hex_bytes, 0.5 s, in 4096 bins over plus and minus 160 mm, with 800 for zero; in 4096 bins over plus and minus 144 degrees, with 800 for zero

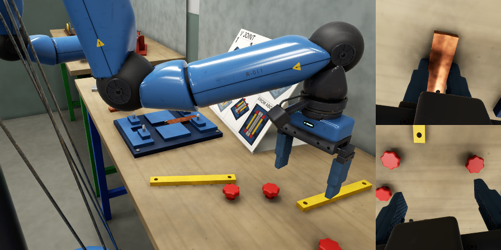R 213 322 441, 0 100 0, 59 0 -81, 94. L -231 439 1017, 0 100 0, 45 0 -89, 27. Base. Camera 1303, 0 45 89, 100 -1 0

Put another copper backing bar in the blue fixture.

80080080080080080000080F8FE5BA7F87F9800FFF800800800
